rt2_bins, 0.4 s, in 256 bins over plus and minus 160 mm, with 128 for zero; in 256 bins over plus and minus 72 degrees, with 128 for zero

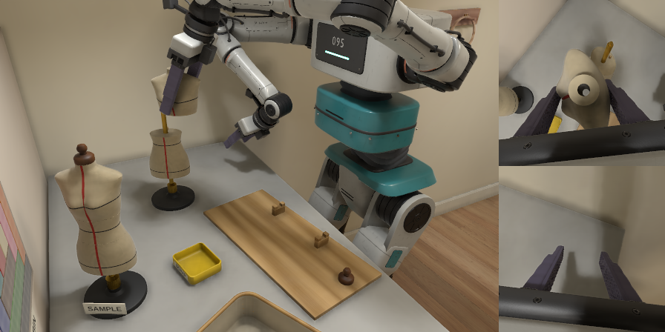R 318 -273 78, 21 -72 -66, -96 -28 0, 64. L 560 -36 320, 30 -28 -91, -69 -73 0, 78. Base. Camera 748 808 604, -36 -81 -47, -91 41 -1

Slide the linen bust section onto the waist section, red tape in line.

0 128 128 128 128 128 128 128 140 112 147 127 128 130 119 128 128 128
